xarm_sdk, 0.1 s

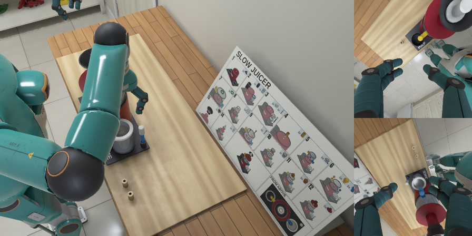R 349 -240 325, -2 1 -100, -94 35 2, 65, tips 0 -42 145, 12 41 147, -12 41 147. L 337 167 399, 2 0 -100, -70 -71 -1, 42, tips 0 30 145, 12 -29 147, -12 -29 146. Base. Camera 217 -823 1007, 28 56 -78, 89 -45 0
right.set_servo_cartesian([349.5, -240.3, 325.4, 178.6, 0.2, -110.2])
right.set_gripper_position(440)
right.move_thumb(0.0, -41.5, 145.1)
right.move_index(11.5, 41.0, 146.6)
right.move_middle(-11.5, 40.6, 146.8)
left.set_servo_cartesian([336.6, 166.5, 398.9, -179.2, -0.9, -44.7])
left.set_gripper_position(284)
left.move_thumb(0.0, 30.0, 145.4)
left.move_index(11.5, -29.3, 146.7)
left.move_middle(-11.5, -29.2, 146.5)
base.move(0.0, 0.0, 0.0)

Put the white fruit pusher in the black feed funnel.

right.set_servo_cartesian([349.7, -240.5, 325.4, 178.6, 0.2, -110.2])
right.set_gripper_position(447)
right.move_thumb(0.0, -41.8, 145.1)
right.move_index(11.5, 41.1, 146.5)
right.move_middle(-11.5, 40.9, 146.9)
left.set_servo_cartesian([334.9, 182.8, 388.3, -179.0, -0.5, -44.7])
left.move_thumb(0.0, 30.7, 145.3)
left.move_index(11.5, -29.4, 146.6)
left.move_middle(-11.5, -29.3, 146.4)
base.move(-0.1, 0.1, 0.0)
